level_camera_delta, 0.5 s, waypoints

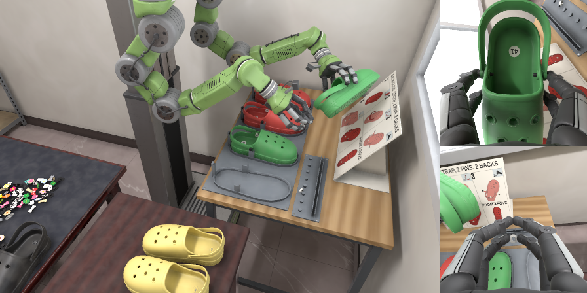R 257 635 839, 75 63 -21, -35 11 -93, 0, tips 19 -8 146, 18 5 146, -18 13 146, -18 -14 147. L 420 622 996, 29 40 -87, -15 91 38, 110, tips 18 62 147, 18 -64 147, -18 -54 147, -18 53 147. Base. Camera 898, -2 66 75, 100 3 0

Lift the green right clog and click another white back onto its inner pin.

R540469635520479466500t500502499i500497499m500494498r500506498 L508497504496497499485t500445493i499580479m500575470r500427472 B500500500
